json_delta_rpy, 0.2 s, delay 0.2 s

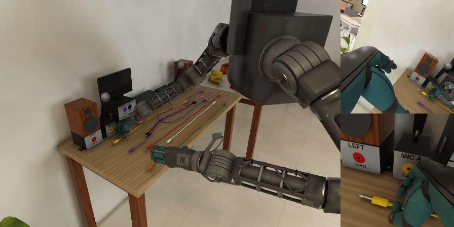R 566 -368 16, 33 32 -89, 69 -72 0, 2, tips 17 35 106, 18 59 108, 7 44 74, -10 40 66. L 348 99 247, 9 -89 -44, -99 -2 -15, 96, tips 15 12 123, 21 -106 124, 4 -106 125, -13 -107 122. Base. Camera 447 744 726, -14 -88 -46, -99 16 -1

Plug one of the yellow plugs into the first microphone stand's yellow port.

{"right": {"position": {"x": 0.1, "y": 0.8, "z": -4.4}, "grip": 0.00, "thumb": {"thumb_x": 0.0, "thumb_y": 1.5, "thumb_z": 0.1}, "index": {"index_x": -0.1, "index_y": -2.4, "index_z": 0.1}}}
